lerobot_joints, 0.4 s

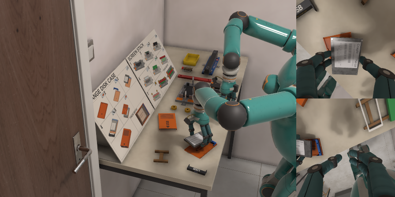R joints 117 29 -87 107 -77 75 33, 330 66 118, 0 0 -100, -38 -93 0, 17, tips 0 -18 145, 12 17 147, -12 16 147. L joints 88 73 -81 118 -90 77 28, 409 230 48, -1 0 -100, 81 -59 -1, 66, tips 0 42 145, 12 -41 147, -12 -41 147. Torso joints 467. Base. Camera 163 1484 1010, 30 -80 -52, -94 -35 0
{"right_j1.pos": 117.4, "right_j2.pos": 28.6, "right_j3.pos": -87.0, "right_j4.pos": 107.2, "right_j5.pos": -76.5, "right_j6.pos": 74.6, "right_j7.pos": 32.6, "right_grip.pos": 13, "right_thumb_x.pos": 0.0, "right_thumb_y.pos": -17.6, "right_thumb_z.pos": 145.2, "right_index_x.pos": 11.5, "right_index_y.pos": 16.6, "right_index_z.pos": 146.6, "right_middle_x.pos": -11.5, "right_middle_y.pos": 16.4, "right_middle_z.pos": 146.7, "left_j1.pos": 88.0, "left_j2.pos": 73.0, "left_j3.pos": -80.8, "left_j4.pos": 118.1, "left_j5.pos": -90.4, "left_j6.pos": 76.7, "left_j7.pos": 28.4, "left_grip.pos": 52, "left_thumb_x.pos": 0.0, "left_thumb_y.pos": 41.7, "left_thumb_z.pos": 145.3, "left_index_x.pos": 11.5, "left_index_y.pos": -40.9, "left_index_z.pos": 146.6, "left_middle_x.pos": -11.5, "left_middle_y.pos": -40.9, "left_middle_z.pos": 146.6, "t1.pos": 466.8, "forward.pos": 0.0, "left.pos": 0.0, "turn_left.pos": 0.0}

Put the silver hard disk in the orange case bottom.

{"right_j1.pos": 117.4, "right_j2.pos": 28.6, "right_j3.pos": -87.0, "right_j4.pos": 107.2, "right_j5.pos": -76.5, "right_j6.pos": 74.7, "right_j7.pos": 32.6, "right_grip.pos": 14, "right_thumb_x.pos": 0.0, "right_thumb_y.pos": -16.9, "right_thumb_z.pos": 145.2, "right_index_x.pos": 11.5, "right_index_y.pos": 17.1, "right_index_z.pos": 147.1, "right_middle_x.pos": -11.5, "right_middle_y.pos": 16.9, "right_middle_z.pos": 146.8, "left_j1.pos": 86.0, "left_j2.pos": 74.2, "left_j3.pos": -81.1, "left_j4.pos": 121.8, "left_j5.pos": -93.0, "left_j6.pos": 75.4, "left_j7.pos": 44.9, "left_grip.pos": 40, "left_thumb_x.pos": 0.0, "left_thumb_y.pos": 26.8, "left_thumb_z.pos": 143.3, "left_index_x.pos": 11.5, "left_index_y.pos": -29.1, "left_index_z.pos": 145.5, "left_middle_x.pos": -11.5, "left_middle_y.pos": -29.0, "left_middle_z.pos": 145.5, "t1.pos": 466.6, "forward.pos": 0.1, "left.pos": -0.1, "turn_left.pos": 0.0}
